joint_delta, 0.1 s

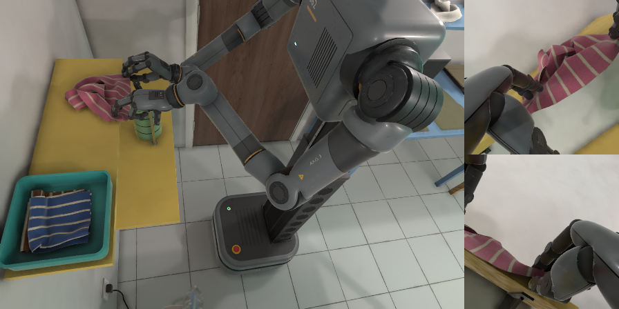R joints 0 45 -34 81 -122 -54 165, 568 -243 384, 96 9 -26, 25 3 97, 4, tips 17 35 124, 24 54 126, 6 56 125, -13 40 67. L joints 20 9 -60 93 -35 -68 73, 541 -80 369, 42 -2 -91, -91 5 -42, 96, tips 16 13 122, 29 -106 123, 6 -107 124, -13 -40 67. Torso joints 941. Base. Camera 456 503 1026, -21 -53 -82, -97 18 14

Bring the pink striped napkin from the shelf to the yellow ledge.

R500501500501501501500496t500506500i499494499m500495500r500500500 L501499502497507500498500t500500500i500500500m500502501r500500500 B500500500
